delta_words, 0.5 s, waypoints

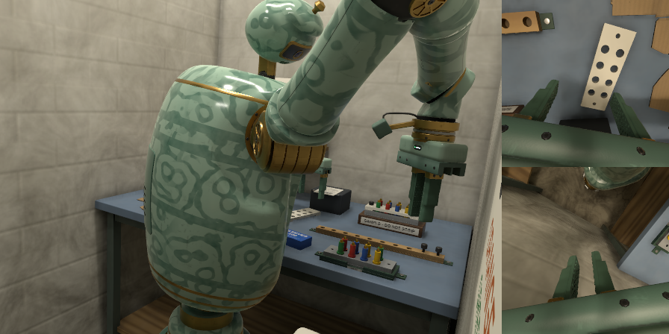R 294 173 632, -1 100 0, -20 0 98, 19. L 223 310 1285, 0 100 0, -67 0 74, 74. Base. Camera 1203, 1 18 98, 100 -7 0

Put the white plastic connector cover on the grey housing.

R right 0 tipaway 0 L left 27 down 40 away 24 cw 1 tipleft 1 open 2 B500500500
